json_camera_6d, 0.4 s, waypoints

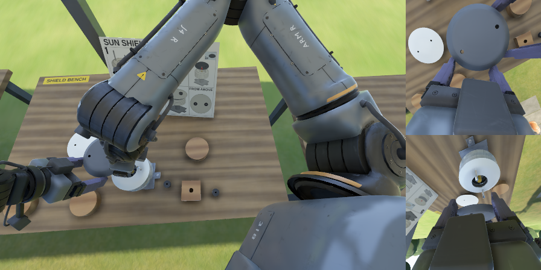R -218 65 488, -40 29 87, -12 92 -36, 80. L -310 102 472, 21 5 98, 81 55 -20, 80. Camera 682, 0 -39 -92
{"right": {"position": [-0.218, 0.065, 0.488], "rotation": [0.908, 0.247, 0.338, -0.116, 0.925, -0.362], "gripper": 0.080}, "left": {"position": [-0.310, 0.102, 0.472], "rotation": [0.549, -0.833, -0.070, 0.810, 0.551, -0.201], "gripper": 0.080}}

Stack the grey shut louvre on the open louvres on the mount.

{"right": {"position": [-0.185, 0.105, 0.504], "rotation": [0.900, 0.305, 0.312, -0.181, 0.911, -0.369], "gripper": 0.080}, "left": {"position": [-0.275, 0.134, 0.491], "rotation": [0.607, -0.788, -0.098, 0.757, 0.612, -0.231], "gripper": 0.080}}
